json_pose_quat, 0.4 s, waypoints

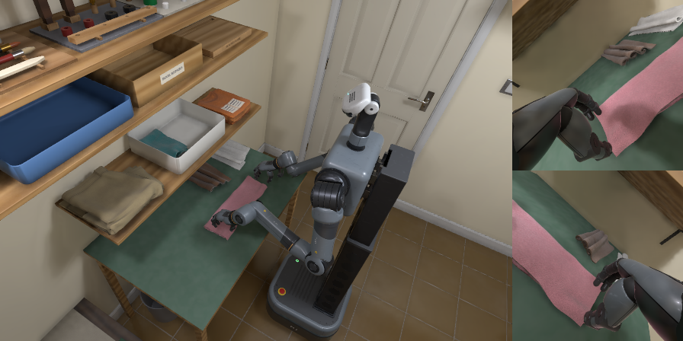R 456 -129 85, 6 0 -100, 99 9 6, 48, tips 17 14 124, 27 79 125, 6 79 124, -15 79 121. L 468 236 87, 5 -1 -100, -99 11 -5, 52, tips 17 -12 124, 27 -81 125, 6 -81 124, -16 -81 121. Base. Camera -9 998 1365, 29 -64 -71, -88 -47 7
{"right": {"position": [0.456, -0.129, 0.085], "rotation": [0.023, 0.675, 0.737, 0.019], "gripper": 0.048, "thumb": [0.017, 0.014, 0.124], "index": [0.027, 0.079, 0.125], "middle": [0.006, 0.079, 0.124], "ring": [-0.015, 0.079, 0.121]}, "left": {"position": [0.468, 0.236, 0.087], "rotation": [0.017, -0.667, 0.744, -0.020], "gripper": 0.052, "thumb": [0.017, -0.012, 0.124], "index": [0.027, -0.081, 0.125], "middle": [0.006, -0.081, 0.124], "ring": [-0.016, -0.081, 0.121]}, "base": [0.000, 0.000, 0.000]}

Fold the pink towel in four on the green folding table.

{"right": {"rotation": [0.023, 0.678, 0.735, 0.018], "thumb": [0.017, 0.015, 0.124], "index": [0.026, 0.079, 0.125]}, "left": {"rotation": [0.016, -0.668, 0.743, -0.021], "gripper": 0.053, "thumb": [0.017, -0.012, 0.123], "index": [0.026, -0.082, 0.124]}, "base": [0.039, 0.000, 0.000]}
